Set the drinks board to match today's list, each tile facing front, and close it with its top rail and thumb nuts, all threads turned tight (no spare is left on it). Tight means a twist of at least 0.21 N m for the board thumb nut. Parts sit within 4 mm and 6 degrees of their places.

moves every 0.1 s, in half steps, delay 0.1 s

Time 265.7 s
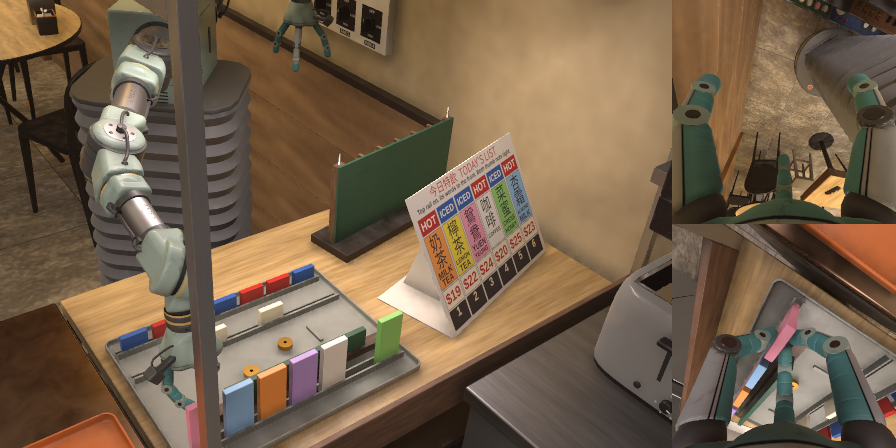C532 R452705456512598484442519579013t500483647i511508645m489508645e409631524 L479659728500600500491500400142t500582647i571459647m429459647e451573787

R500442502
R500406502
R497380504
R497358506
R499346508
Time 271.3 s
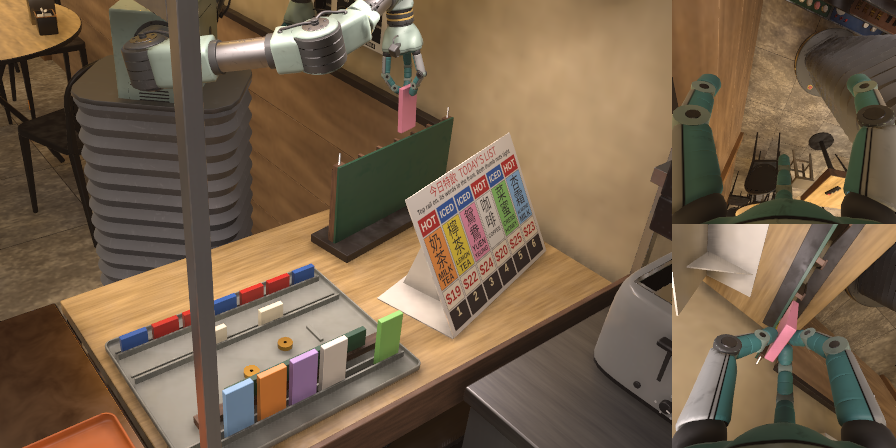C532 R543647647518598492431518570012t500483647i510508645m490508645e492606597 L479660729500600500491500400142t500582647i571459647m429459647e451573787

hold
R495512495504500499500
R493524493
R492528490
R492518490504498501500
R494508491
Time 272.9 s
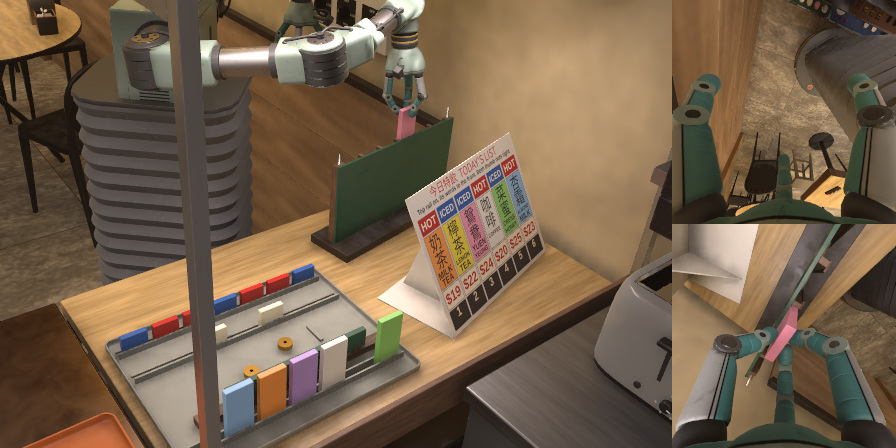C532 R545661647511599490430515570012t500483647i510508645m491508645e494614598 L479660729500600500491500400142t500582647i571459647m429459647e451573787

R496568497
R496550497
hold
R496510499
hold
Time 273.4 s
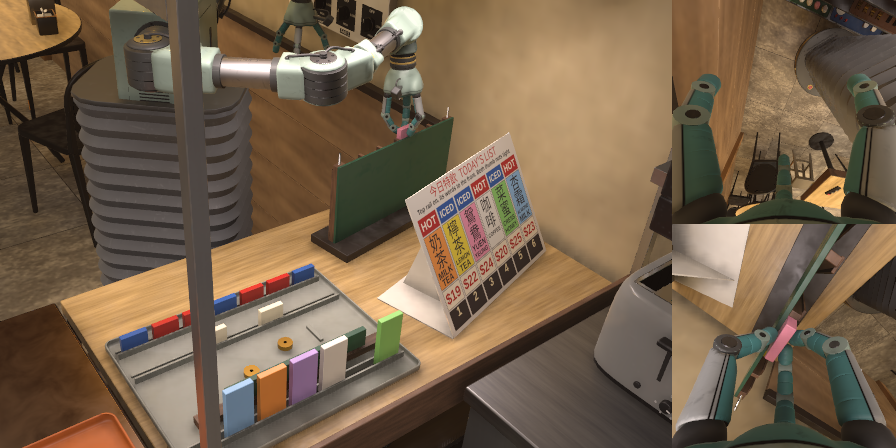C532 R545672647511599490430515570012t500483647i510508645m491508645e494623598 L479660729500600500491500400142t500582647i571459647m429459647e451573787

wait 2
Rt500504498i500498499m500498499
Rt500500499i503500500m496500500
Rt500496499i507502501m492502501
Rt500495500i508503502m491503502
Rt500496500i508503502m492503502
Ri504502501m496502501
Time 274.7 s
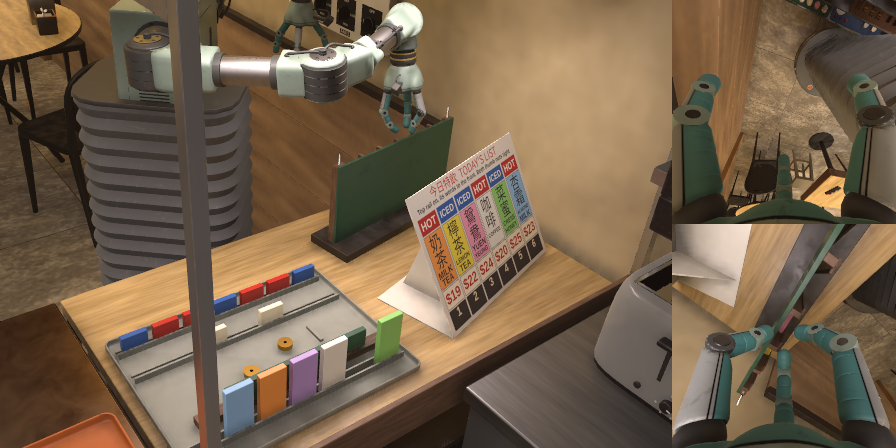C532 R544669646511599490430515570028t500478646i519511647m481511647e494621597 L479660729500600500491500400142t500582647i571459647m429459647e451573787

R449496379
R443514366500502500500t500499500i501501500m499501500
R442524361500504500500
R440528361t500499500m499501500
R440528363500504500500t500499500i501500500
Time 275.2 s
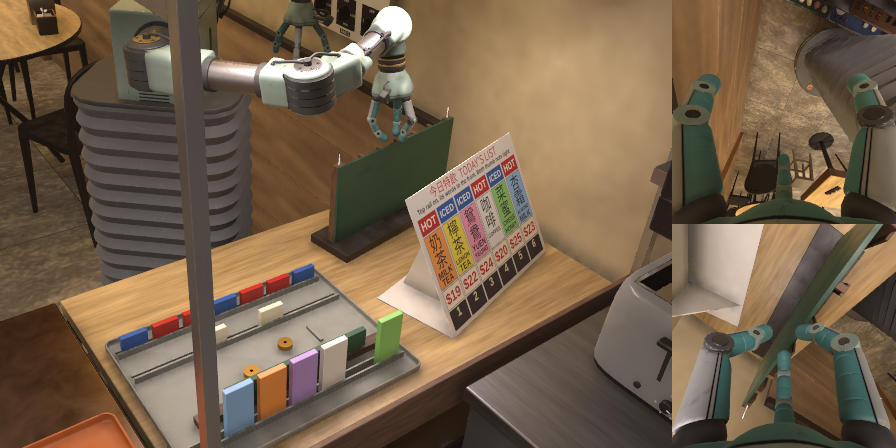C532 R536667626512599490430515570031t500476646i520512647m480512647e487620576 L479660729500600500491500400142t500582647i571459647m429459647e451573787

R440528363498504500500t500499500i501501500m499501500e427532385
R440528363498506500500t500499500m499500500e422532392
R440530361498506500500t500499500i501501500m499500500e415524397
R440530361498506500500t500499500m499500500e406520402
R440530361498506500500t500499500i501500500e403518409
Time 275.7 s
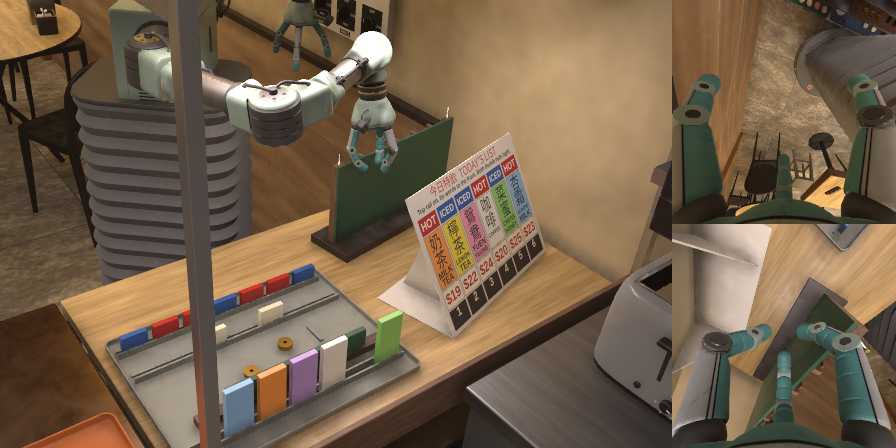C532 R525673600512599489433516572034t500475646i522513647m478513647e472626553 L479660729500600500491500400142t500582647i571459647m429459647e451573787

R441528363498506500500
R444528362498506500500
R446528362498508500500
R448528360m499500500
R454528360496508499500
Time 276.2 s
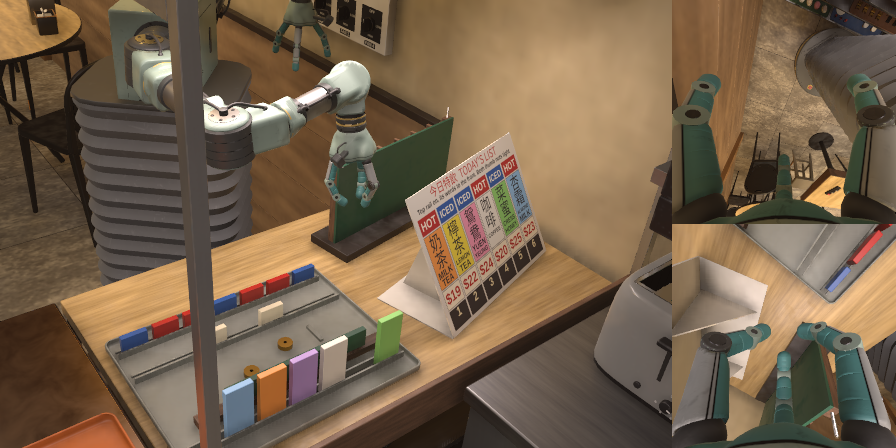C532 R514679573512599488436517575035t500474646i522513647m478513647e452629537 L479659728500600500491500400142t500582647i571459647m429459647e451573787

R459528356
R465530355496506499500
R472530355498506498500
R478528354498506498500
R484528355498506498500
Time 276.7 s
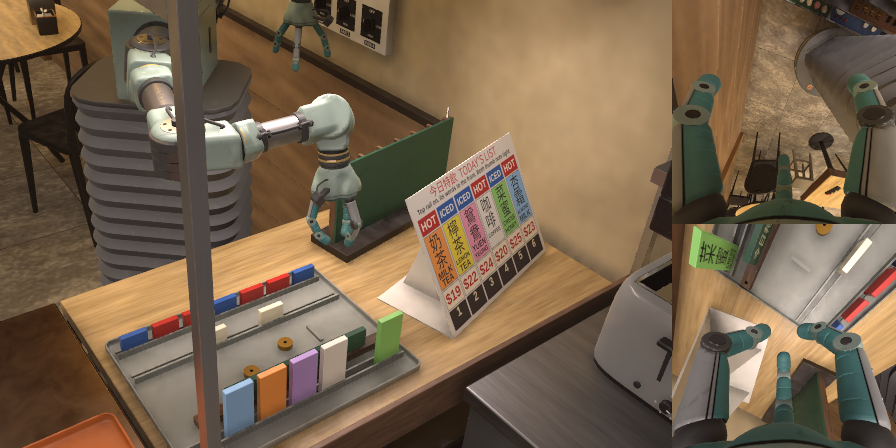C532 R506685546512598486439518577036t500474646i522513647m477513647e433630528 L479659728500600500491500400142t500582647i571459647m429459647e451573787

R488526353
R492528352498504500500
R497526351496504499500
R498526355
R498524364
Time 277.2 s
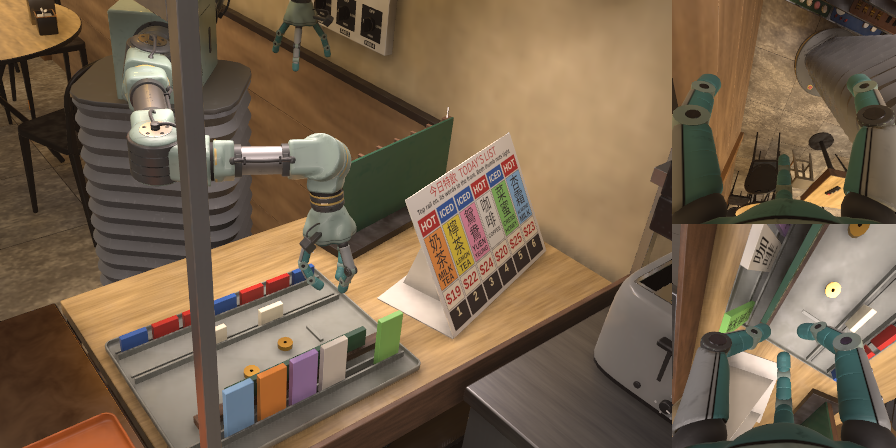C532 R504691518512598486442519579036t500474646i522513647m477513647e426631526 L479659728500600500491500400142t500582647i571459647m429459647e451573787

R499522382
R499518406
R498512435
hold
hold
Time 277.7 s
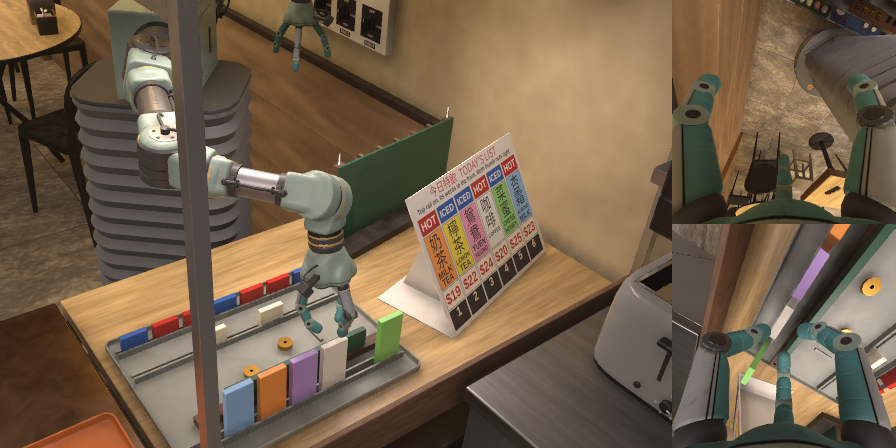C532 R504696495511598485442519579036t500474646i522513647m477513647e430633527 L479659728500600500491500400142t500582647i571459647m429459647e451573787

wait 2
R498496502
hold
R500504502
R500514502
R499526504
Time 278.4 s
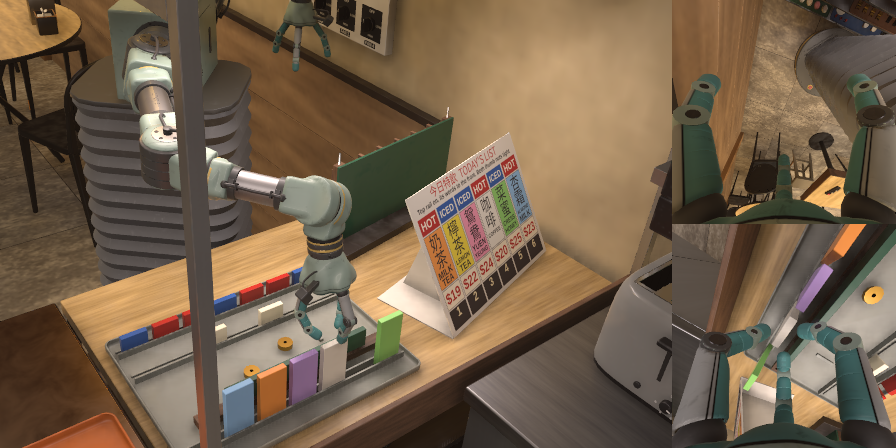C532 R504697493512598484442520579036t500474646i522513647m477513647e431634528 L479659728500600500491500400142t500582647i571459647m429459647e451573787

R499532504500502498500
R499534506
R499532504
R499526504
hold
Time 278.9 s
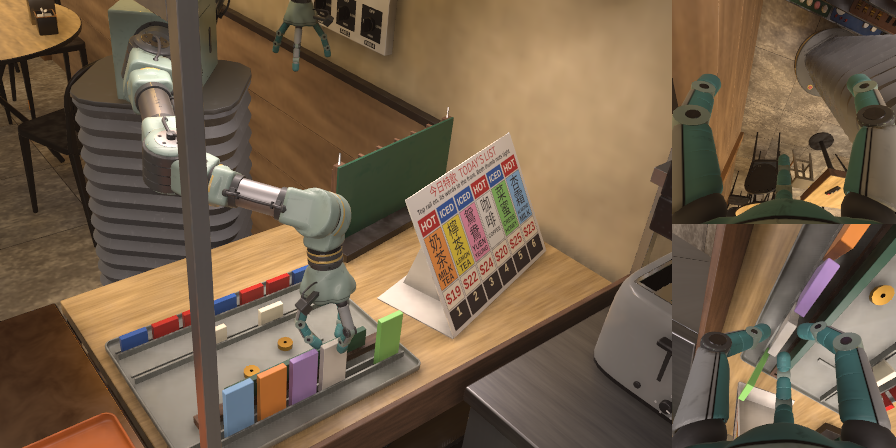C532 R504703493512598484443520580036t500474646i522513647m477513647e431636528 L479659728500600500491500400142t500582647i571459647m429459647e451573787

R497506504
hold
Rt500508500i492495500m508496500
Rt500511500i489494500m511494500
Rt500512500
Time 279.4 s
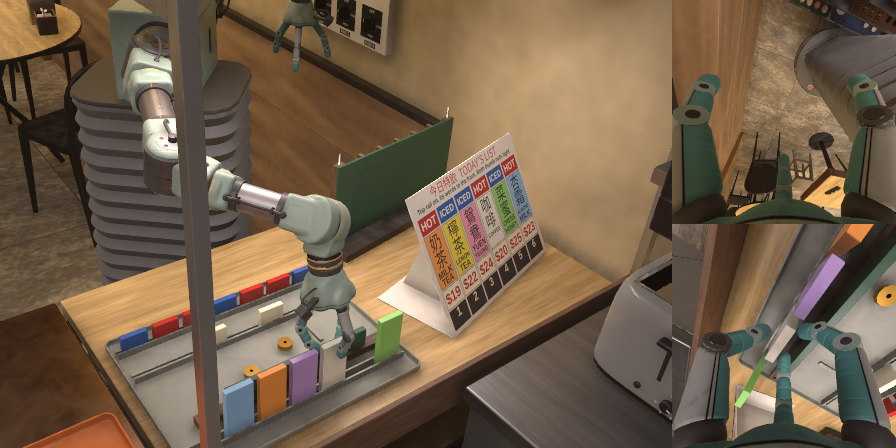C532 R504705494512598484443520580034t500475646i521512647m478512647e431637528 L479659728500600500491500400142t500582647i571459647m429459647e451573787

Rt500503499i495497498m505497498
Rt500503498i494496496m506496496
hold
Rt500507498i494495498m506496498
Ri495496498
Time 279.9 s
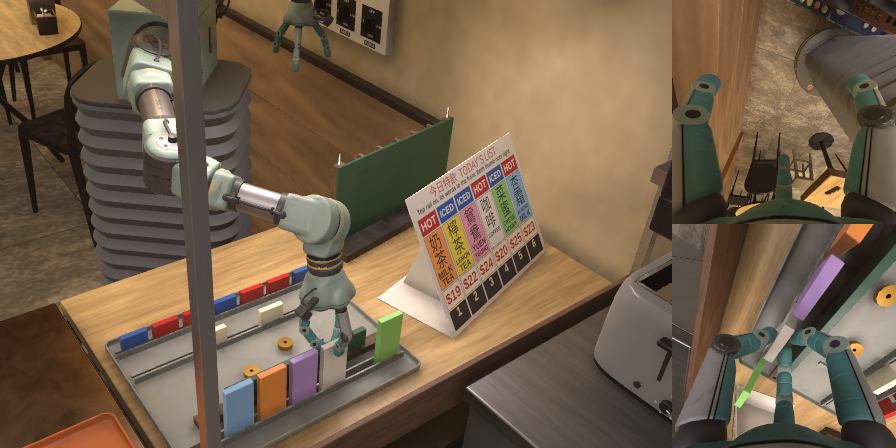C532 R504705493512598484443520580014t500482646i511508645m488508645e431637528 L479659728500600500491500400142t500582647i571459647m429459647e451573787

hold
hold
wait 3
R499496506
hold
hold
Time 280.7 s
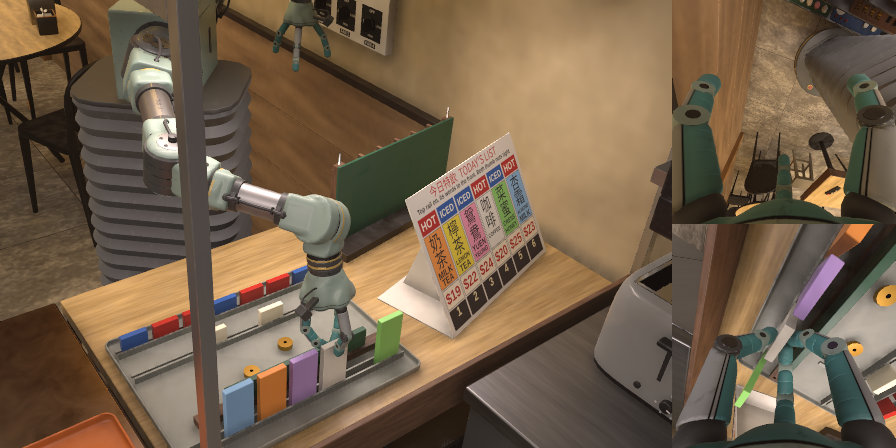C532 R504705494512598484443520580011t500483647i509508645m491508645e431637528 L479659728500600500491500400142t500582647i571459647m429459647e451573787

R499496504
hold
hold
R500472502
R499444506
R502416525
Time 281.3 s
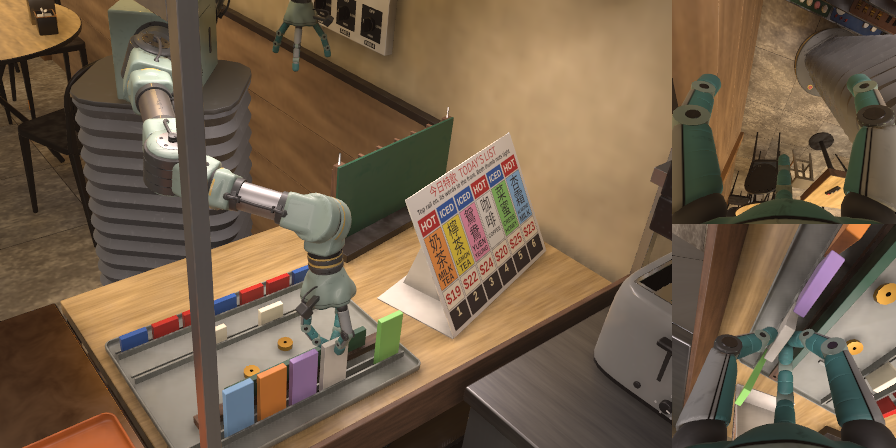C532 R504704494512598484443520580010t500483647i508508645m491508645e431637528 L479659728500600500491500400142t500582647i571459647m429459647e451573787

R505402550
R513404586
R516412611
R521420630500498500500
R522424638500496500500
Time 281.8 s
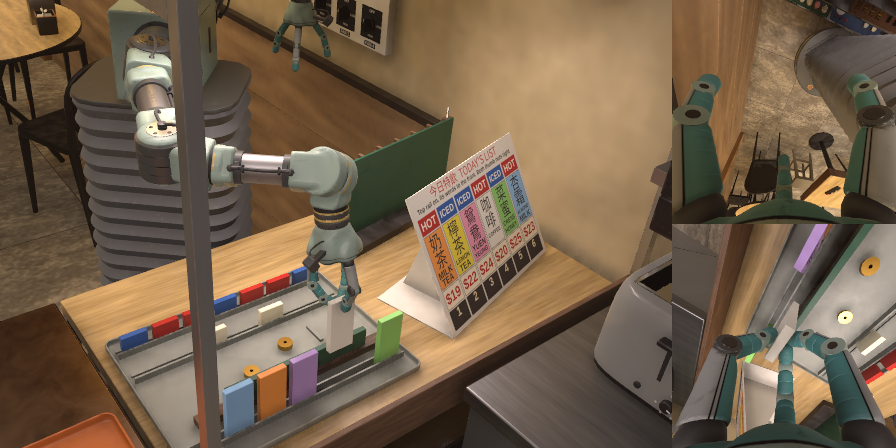C532 R507687506513598484443520580010t500483647i508507645m491508645e429631527 L479659728500600500491500400142t500582647i571459647m429459647e451573787

R523426640502494500500
R523426640502494500500
R521426640504494499500e548472517 Le505500497
R521426642504494499500
R521426640502494498500
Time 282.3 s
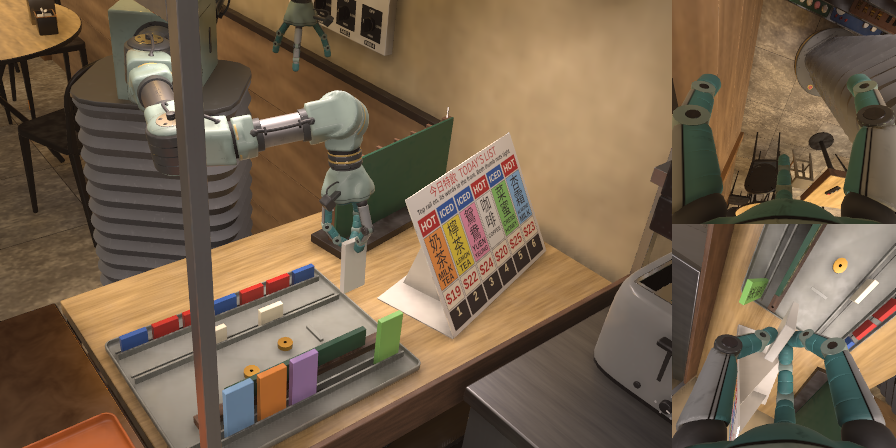C532 R512674532514598485440520578010t500483647i508507645m491508645e434627529 L479659728500600500491500400142t500582647i571459647m429459647e451573787

R523426640502492498500
R523426640502492498500
R523428642504492499500
R523430642504492499500
R523434644504492499500
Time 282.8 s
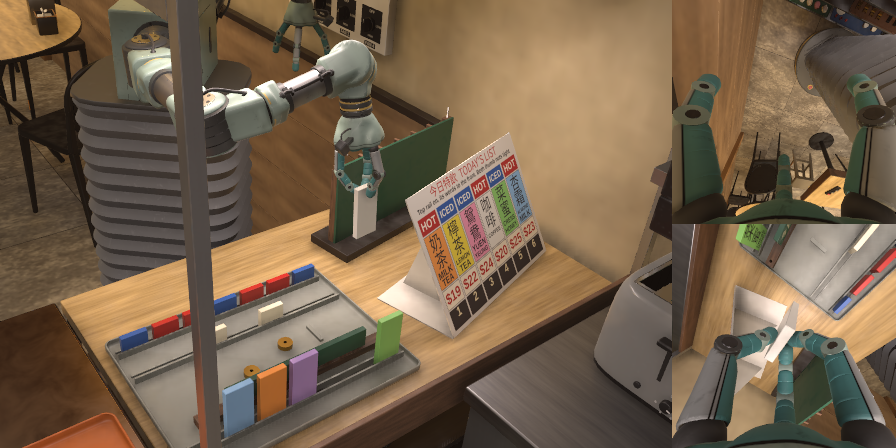C532 R517661559515598488437519575010t500483647i508507645m491508645e446621534 L479660728500600500491500400142t500582647i571459647m429459647e451573787

R522440646
R522446648502494498500
R523454651502494498500
R523460651502492498500
R525470653
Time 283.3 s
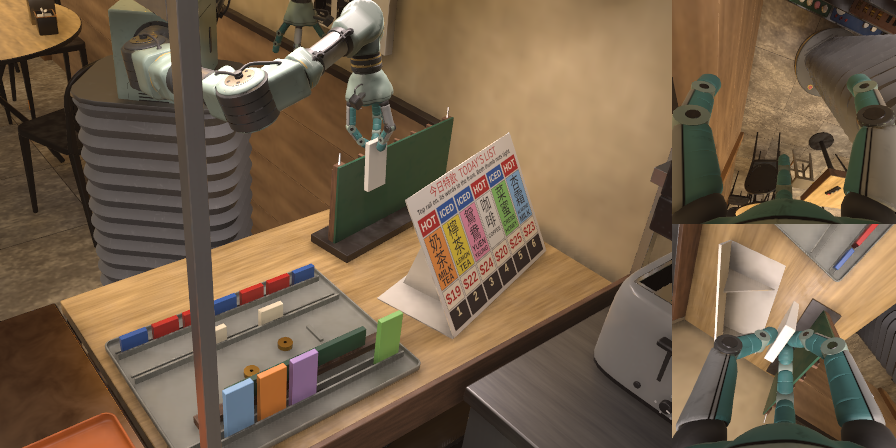C532 R523650587517598490434519573010t500483647i508507645m491508645e462614545 L479660729500600500491500400142t500582647i571459647m429459647e451573787

R525476653504494499500
R525484655e578478606
R525488653502496498500
R524492649
R521496640
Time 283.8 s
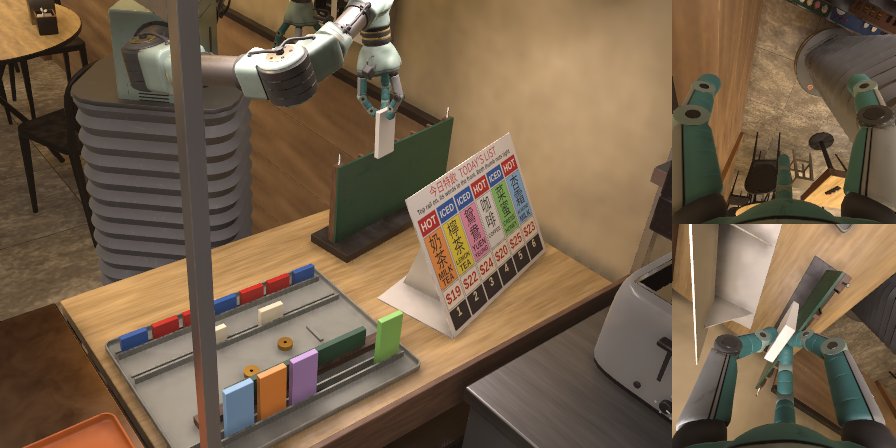C532 R529647616517598492432518571010t500483647i508507645m491508645e478609564 L479660729500600500491500400142t500582647i571459647m429459647e451573787

R517498617
R513500588
R506500554
hold
hold
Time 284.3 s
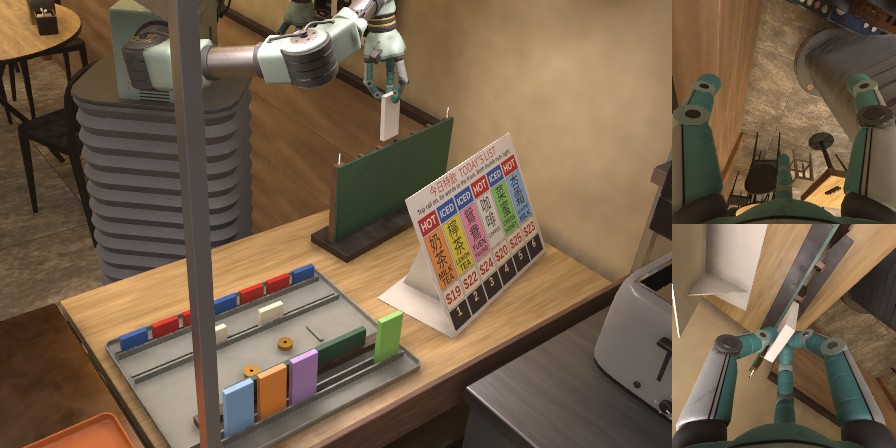C532 R533647636518598492431518570010t500483647i508507645m491508645e487607581 L479660729500600500491500400142t500582647i571459647m429459647e451573787

hold
hold
hold
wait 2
R497498495
R495498493
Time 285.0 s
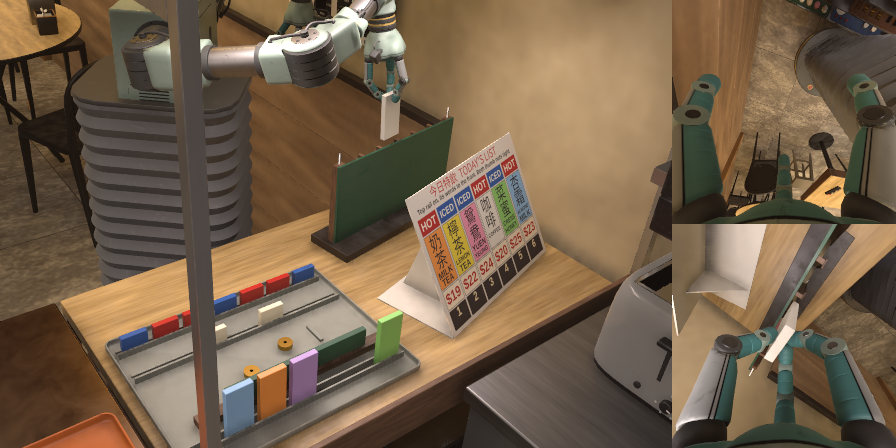C532 R533647637518598492431518570010t500483647i508507645m491508645e488607582 L479660729500600500491500400142t500582647i571459647m429459647e451573787

hold
hold
hold
hold
R494512497502500498500
R491524496
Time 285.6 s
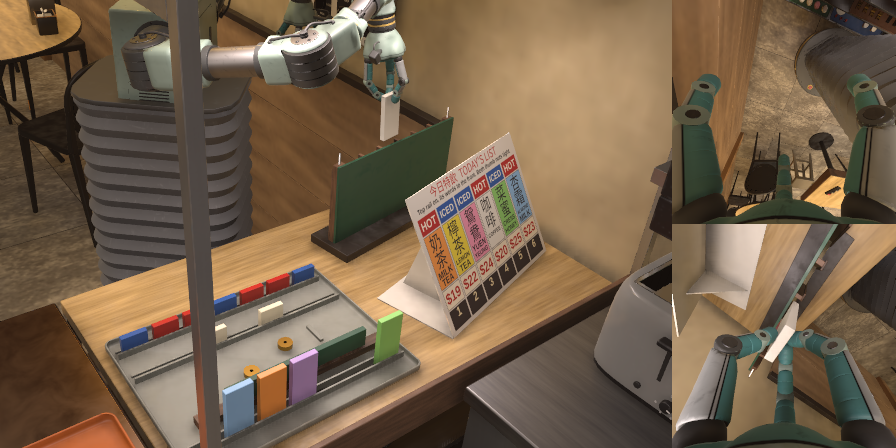C532 R533647636518598492431518570010t500483647i508507645m491508645e488607582 L479660729500600500491500400142t500582647i571459647m429459647e451573787

R489526492503500496500
R492516490
R494506489502500498500
R496502491
R499506494500500502500
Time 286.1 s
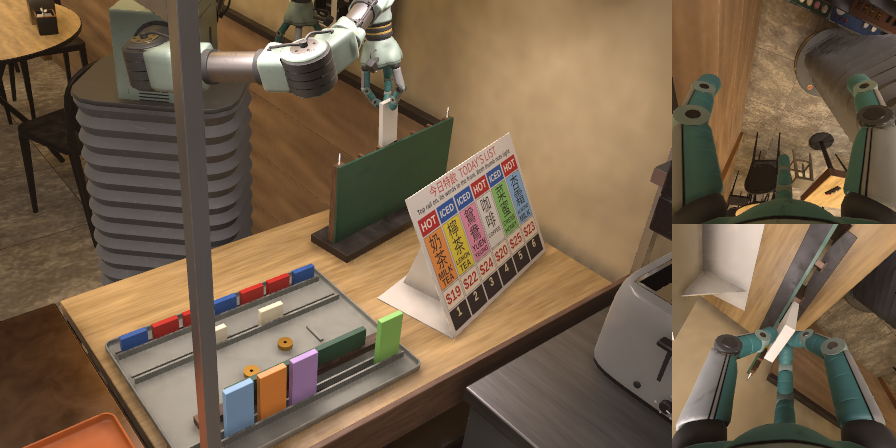C532 R532651635519598494432518571010t500483647i508507645m491508645e487611579 L479660729500600500491500400142t500582647i571459647m429459647e451573787

R502510498495500503500
R508518503493500507500
R509524508490500508500
R509540508494500509500
R505556507496500509500
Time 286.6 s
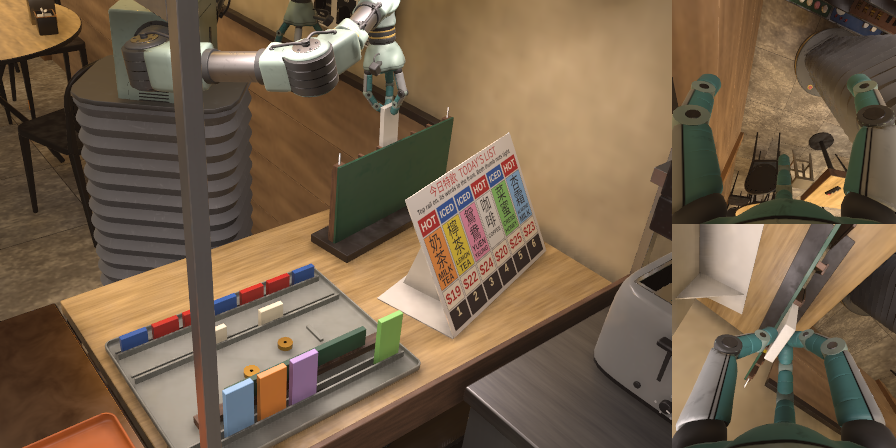C532 R533654635516598490431518570010t500483647i508507645m491508645e488611581 L479660729500600500491500400142t500582647i571459647m429459647e451573787

R502568502
R500572498
R498574498
R496570497
R496550499
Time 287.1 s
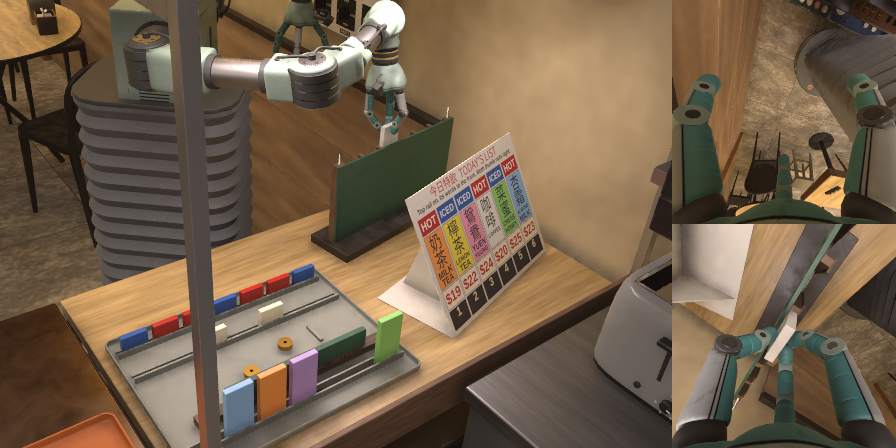C532 R534667636512599489430516570010t500483647i508507645m491508645e490619583 L479660729500600500491500400142t500582647i571459647m429459647e451573787

R496528497
hold
hold
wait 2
Rt500503499i499498499m501498499
Rt500499500i499500500m501500500
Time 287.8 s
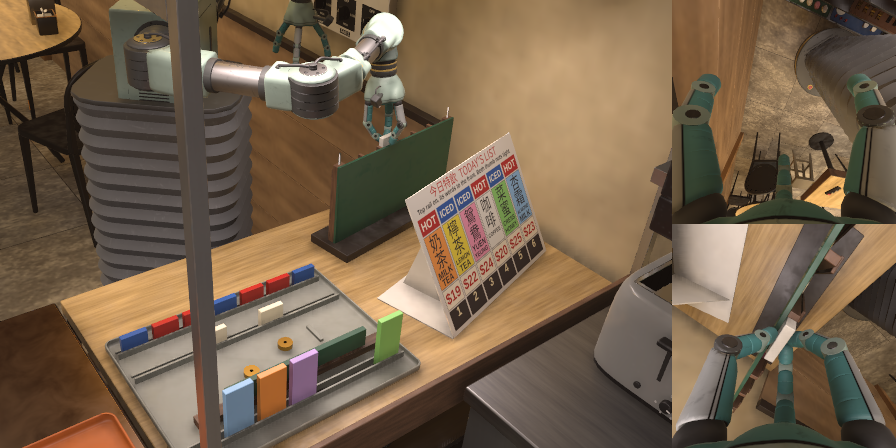C532 R533673636512599489430516570010t500483647i508507645m491508645e490623582 L479660729500600500491500400142t500582647i571459647m429459647e451573787

Rt500498500i501501500m499501500
Rt500497500i503501500m497501500
Rt500497500i504502500m496502500
Rt500496500i507503501m493503501
Rt500498499i507502501m493502501
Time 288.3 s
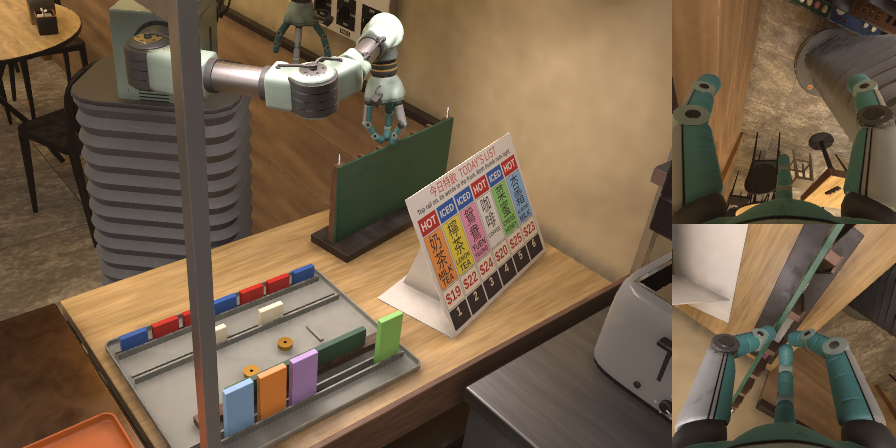C532 R534673636512599489430516570014t500480647i509508645m490509645e490623582 L479660729500600500491500400142t500582647i571459647m429459647e451573787

Ri507502501m494501501
hold
Rm498500500
R496484497m498501500
R496460497i501500500
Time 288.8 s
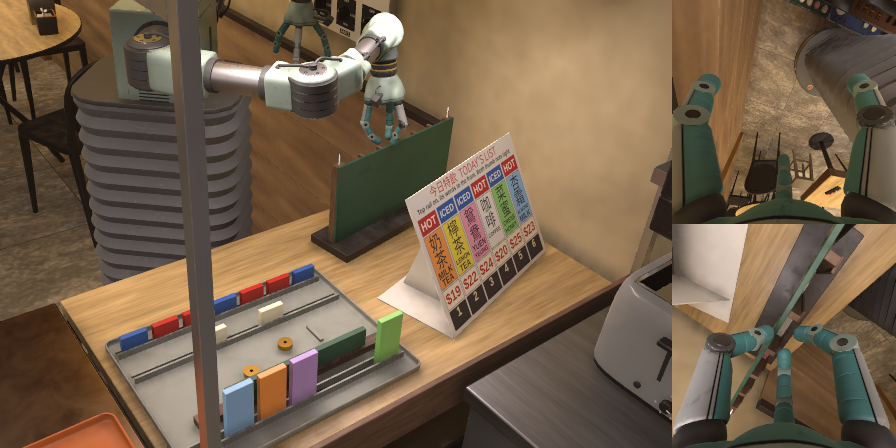C532 R534673636512599489430516570027t500478646i518511646m482511646e490623582 L479660729500600500491500400142t500582647i571459647m429459647e451573787

R492442476t500499500i502500500m498501500
R486438443
R479452405t500498500e465478425
R472470375500502500500
R469484358i501501500m499500500
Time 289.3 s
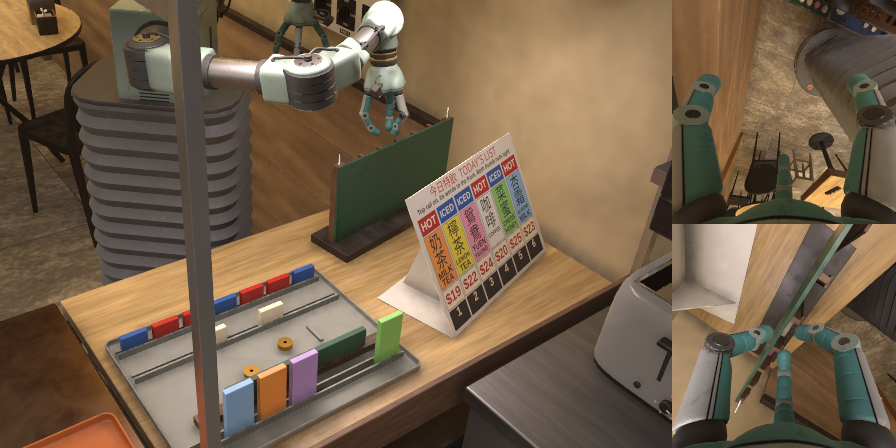C532 R532664630512599489430516570030t500477646i520511646m480512646e487618577 L479660729500600500491500400142t500582647i571459647m429459647e451573787

R468492352500504500500
R468496352500504500500t500499500i502501500m498501500
R466498352498506500500
R466498352498506500500t500498500
R466498352498506500500
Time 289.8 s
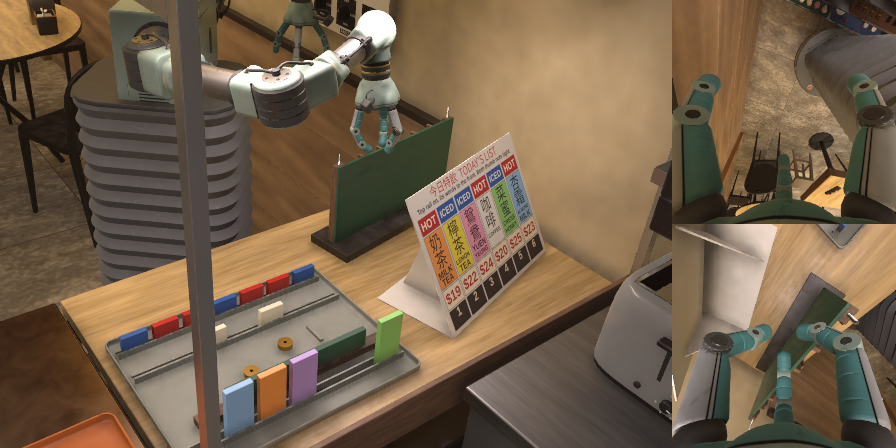C532 R526663602512599489432516572033t500475646i522512646m478512646e474618556 L479660729500600500491500400142t500582647i571459647m429459647e451573787

R470500352498508500500i501501500m499501500
R472504351498508500500
R478510352498508500500
R484514351498508500500
R492520352
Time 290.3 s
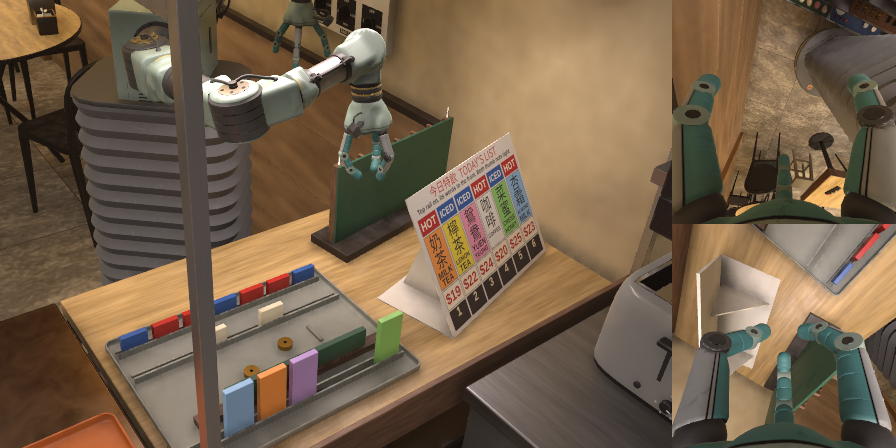C532 R521663574512599488436517575036t500474646i523513646m477513646e457618541 L479660729500600500491500400142t500582647i571459647m429459647e451573787

R500528354496508497500
R508534355
R516540358496508497500
R521546362
R527552365498506500500
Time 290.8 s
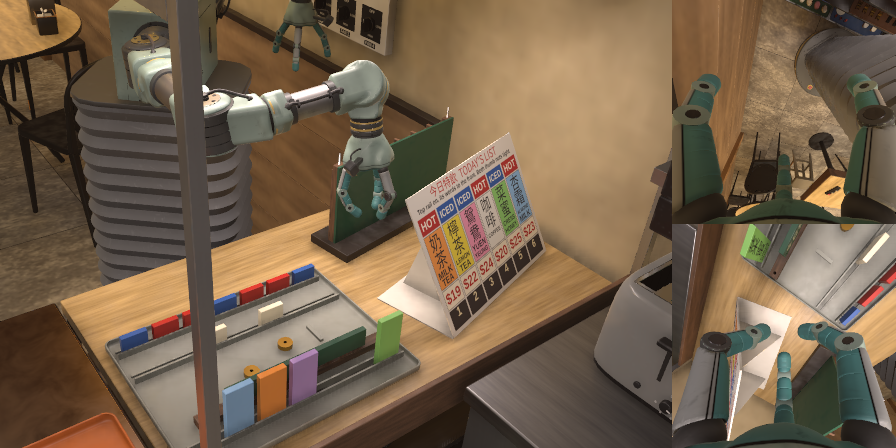C532 R521669546512598486439518577036t500474646i523513646m477513646e447621534 L479659728500600500491500400142t500582647i571459647m429459647e451573787

R532558368498506500500
R535564374
R533576388496504497500
R528588412
R517592438
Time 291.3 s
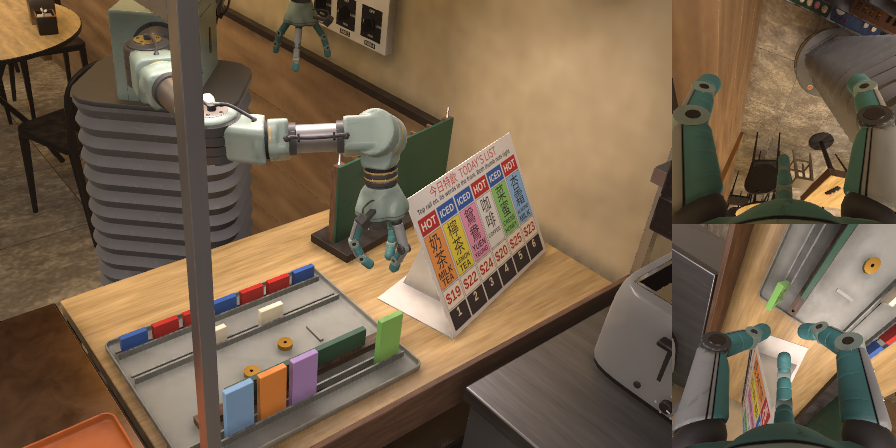C532 R527681521511598486442518579037t500474646i523513646m477513646e450626536 L479659728500600500491500400142t500582647i571459647m429459647e451573787

R510582465
R503560482
R501534494
hold
hold
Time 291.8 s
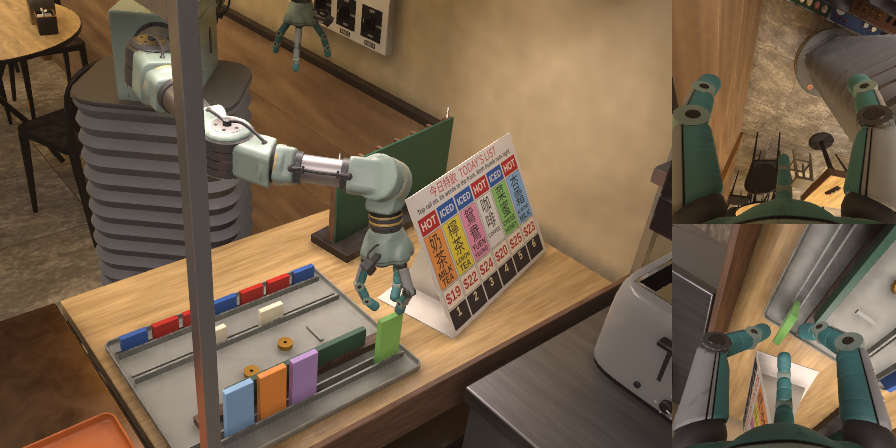C532 R530695512512598485442519579037t500474646i523513646m477513646e454634538 L479659728500600500491500400142t500582647i571459647m429459647e451573787

R497500504500500500500
R497498504
hold
R497504504
R497514504
R497526504
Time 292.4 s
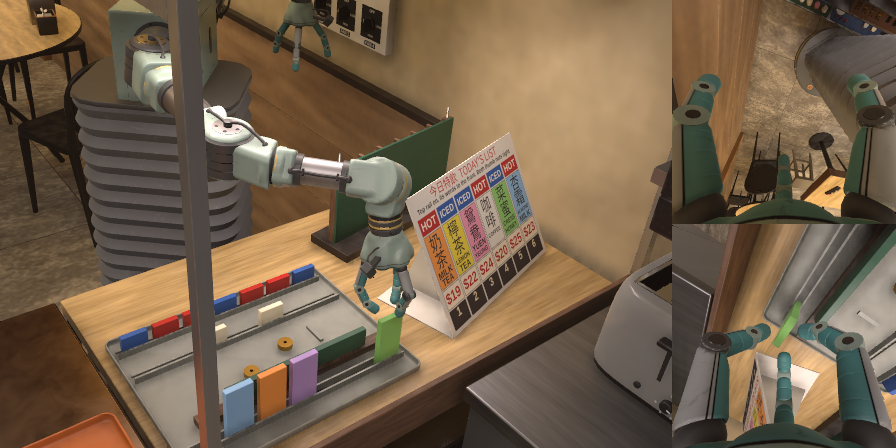C532 R530697512512598484442520579037t500474646i523513646m477513646e454634538 L479659728500600500491500400142t500582647i571459647m429459647e451573787

R499534504
R499536506
R499536506
R497528506
hold
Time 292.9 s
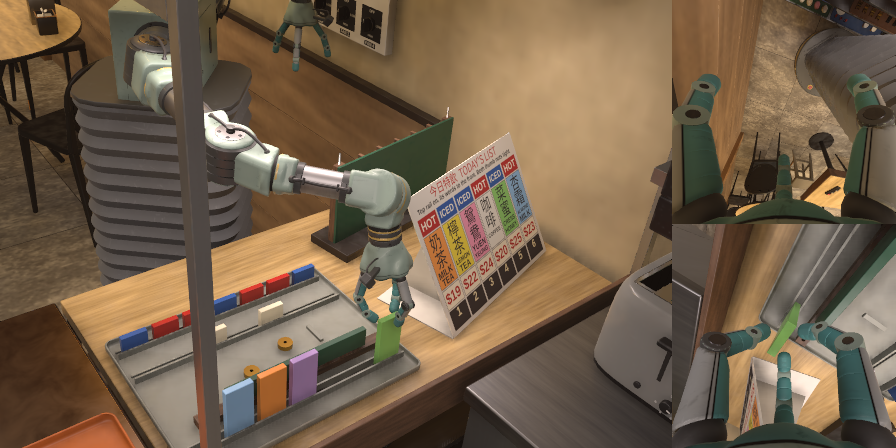C532 R530702512512598484442520579037t500474646i523513646m477513646e454637539 L479659728500600500491500400142t500582647i571459647m429459647e451573787

R497506504
hold
Rt500508500i494496500m507496500
Rt500511500i491494500m510494500
Rt500511500i490494500m510494500
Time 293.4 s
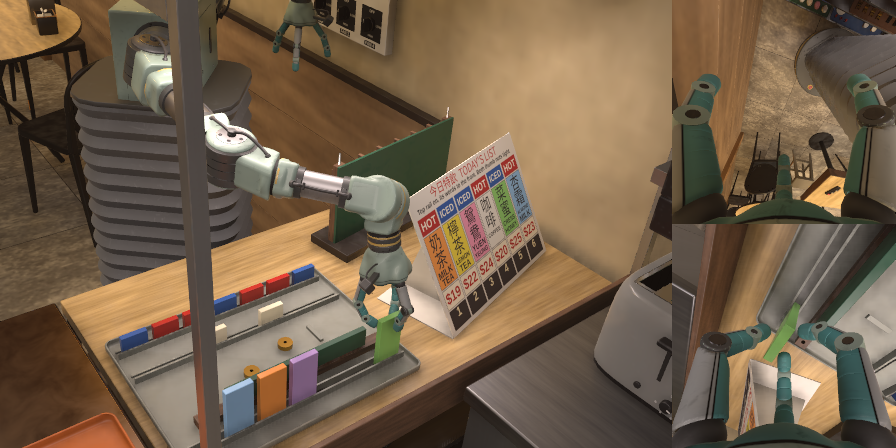C532 R530706513512598484442520579034t500475646i522513646m478513646e454639539 L479659728500600500491500400142t500582647i571459647m429459647e451573787

Rt500501499i498499499m502498499
Rt500504498i495497497m505497497
hold
Ri495497498m505497497
hold
